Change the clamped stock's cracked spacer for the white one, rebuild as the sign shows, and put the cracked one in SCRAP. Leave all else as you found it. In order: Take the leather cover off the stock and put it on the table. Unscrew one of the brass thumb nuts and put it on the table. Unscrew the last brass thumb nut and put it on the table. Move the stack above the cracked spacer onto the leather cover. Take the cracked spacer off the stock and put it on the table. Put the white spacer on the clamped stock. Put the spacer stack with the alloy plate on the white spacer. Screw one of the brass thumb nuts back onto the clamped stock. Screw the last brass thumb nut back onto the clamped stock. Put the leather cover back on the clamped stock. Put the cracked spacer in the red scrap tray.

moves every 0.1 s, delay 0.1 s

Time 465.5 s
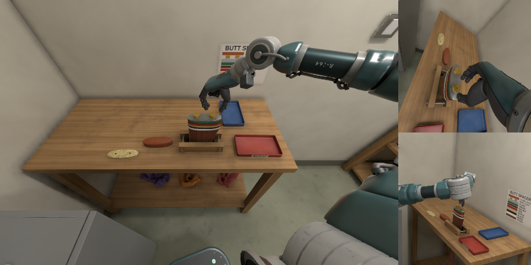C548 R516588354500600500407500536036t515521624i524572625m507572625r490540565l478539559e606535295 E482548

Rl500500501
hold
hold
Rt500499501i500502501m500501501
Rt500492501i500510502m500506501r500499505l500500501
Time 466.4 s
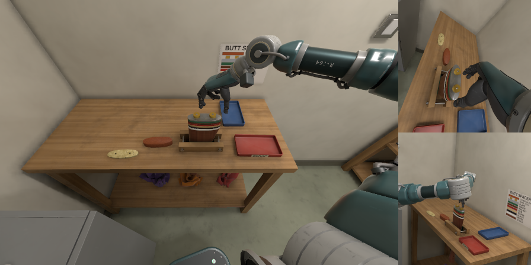C548 R516588354500600500407500536081t515499626i522596627m505593627r488551607l479539587e605535295 E482548

Rr500536507l494552506
Rr501517498
Rr500509498l501509496
Rl501506497
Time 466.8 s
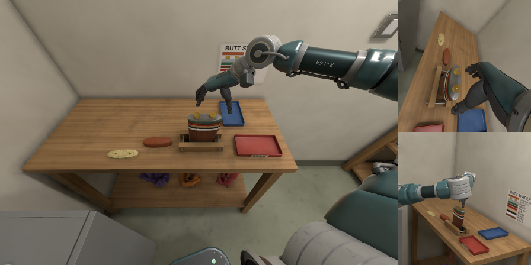C548 R516588354500600500407500536096t515488623i521606624m504606625r487603623l472599605e605535295 E482548

R500500499500494500500t500511501i500491501m500494500r500495500l501495502
R497501499500481499500t500516501i500485501m500488500r500488500
R494502500500468499500t500516501i500486501m500488500r500487500
R490502500500456499500t500513500i500488500m500488500r500488500l500495502
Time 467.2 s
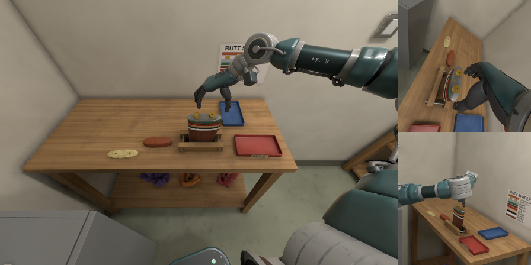C548 R515588354501600500401501511076t515502624i521592625m504596625r487595621l473595606e602536299 E482548

R488501499500449499500t500507500i500495500m500488500r500488500l500491503
R487501498501447500500t500506500i500496500m500490500r500495500l500490502
R487501498501447500500i500496500m500495500r500495500
R488502498500446499500t500503500i500499500m500501500e439501534
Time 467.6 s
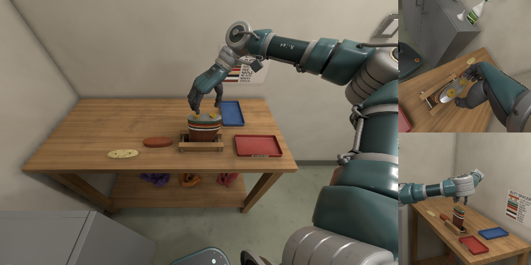C548 R509588353500600500421500439059t515511624i521585626m504584625r487586622l473585609e585537313 E482548

R488502498500446499500t500508500i500496500m501500500e436499529
R488501498501447499500t500501500i500499500m500499500
R489501498501447499500t500505500i500496500m500497500
R489501498501447499500t499496500i501500500m500498500e440499513
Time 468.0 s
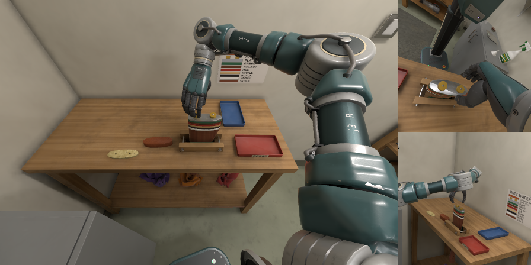C548 R504588353499600500478500402053t515515624i521582626m504584625r487583622l473584609e568536320 E482548

R489502498501446499500i501500500m500499500e441485505
R489501498502446499500i500501500e442471497
R489500498502446499500t500498500e449474494
R489499498501446499500e461485495
